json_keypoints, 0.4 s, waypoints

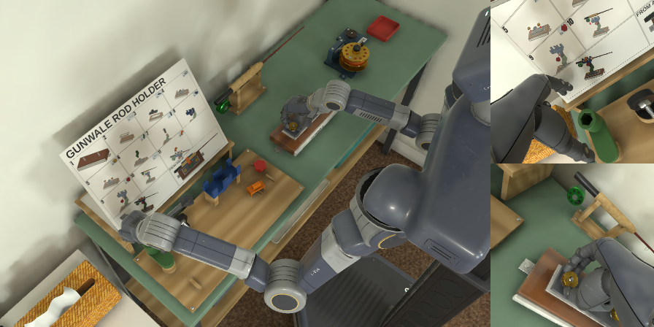R 505 -132 52, 0 0 -100, 100 5 0, 18, tips 10 30 123, 24 62 125, 6 64 125, -10 40 57, -21 40 52. L 549 451 129, 0 -1 -100, -100 -1 0, 96, tips 16 12 123, 24 -106 124, 7 -106 125, -10 -40 66, -22 -39 60. Base. Camera 22 683 1252, 35 -42 -83, -77 -64 0
{"right": {"points": [505.2, -132.8, 172.2, 485.9, -133.3, 52.2, 523.7, -131.4, 52.1], "thumb": [9.9, 29.9, 123.4], "index": [24.0, 61.6, 124.8], "middle": [5.8, 64.0, 125.1], "ring": [-10.0, 40.5, 57.3], "little": [-21.3, 40.4, 51.8]}, "left": {"points": [548.7, 451.5, 248.5, 490.9, 450.4, 128.4, 606.9, 451.1, 128.7], "thumb": [15.6, 12.3, 122.8], "index": [23.6, -105.8, 124.3], "middle": [6.5, -106.0, 125.3], "ring": [-10.0, -40.5, 65.9], "little": [-21.6, -39.0, 59.6]}, "base": [0.0, 0.0, 0.000]}

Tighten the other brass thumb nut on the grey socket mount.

{"right": {"points": [505.4, -134.7, 172.7, 495.5, -131.1, 52.7, 515.8, -138.6, 52.7], "thumb": [21.9, 65.9, 106.4], "index": [21.0, 43.9, 117.8], "middle": [5.1, 43.7, 115.1], "ring": [-10.4, 40.8, 57.1], "little": [-21.0, 40.6, 51.6]}, "left": {"points": [548.3, 450.7, 249.1, 490.7, 449.9, 128.9, 606.7, 450.5, 129.2], "thumb": [15.9, 12.1, 123.0], "index": [23.7, -105.8, 124.5], "middle": [6.7, -106.6, 125.0], "ring": [-10.0, -40.5, 65.2], "little": [-21.1, -39.1, 59.1]}, "base": [0.1, -0.2, -0.001]}
